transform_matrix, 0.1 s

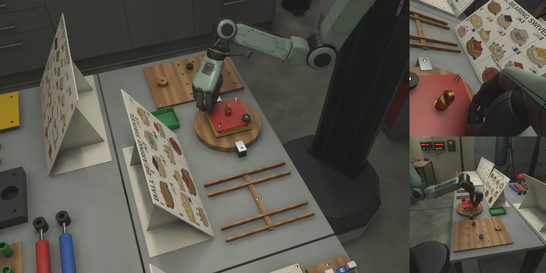R 504 -300 73, 0 1 -100, 99 17 0, 19, tips 20 35 148, 31 72 150, 9 74 149, -13 49 74. Base. Camera 1275 382 1071, -49 -45 -75, -67 75 -2
matrix: -0.172 0.985 0.002 0.504 0.985 0.172 0.008 -0.300 0.008 0.004 -1.000 0.073; gripper: 0.019; thumb: 0.020 0.035 0.148; index: 0.031 0.072 0.150; middle: 0.009 0.074 0.149; ring: -0.013 0.049 0.074
base: 0.000 0.000 0.000

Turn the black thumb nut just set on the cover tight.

matrix: 0.107 0.994 0.000 0.503 0.994 -0.107 0.000 -0.301 0.000 0.000 -1.000 0.073; gripper: 0.004; thumb: 0.022 0.055 0.142; index: 0.029 0.062 0.147; middle: 0.008 0.064 0.145; ring: -0.013 0.050 0.071
